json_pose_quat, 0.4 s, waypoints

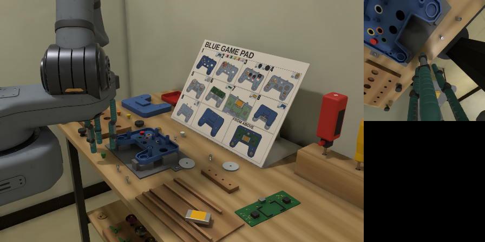R 322 165 47, 0 0 -100, -17 -98 0, 44. Base. Camera 13 -639 486, 54 74 -41, 81 -59 0
{"arm": {"position": [0.322, 0.165, 0.047], "rotation": [0.002, -0.996, 0.087, 0.000], "gripper": 0.044}, "base": [0.000, 0.000, 0.000]}

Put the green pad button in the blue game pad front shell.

{"arm": {"position": [0.324, 0.166, 0.025], "rotation": [0.000, -0.996, 0.087, 0.000], "gripper": 0.024}}
